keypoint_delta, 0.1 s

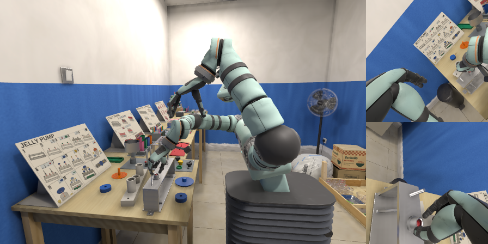R -117 345 745, -13 97 22, -85 0 -52, 11, tips 13 23 105, 13 56 106, 6 36 62. L 12 85 593, 0 100 0, 99 0 -15, 81, tips 13 10 103, 18 -89 104, 3 -90 105. Base. Camera 467, 0 18 98, 100 2 0

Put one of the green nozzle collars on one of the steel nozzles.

R500482504t500499500i500500500m500500500 L500500500 B500500500
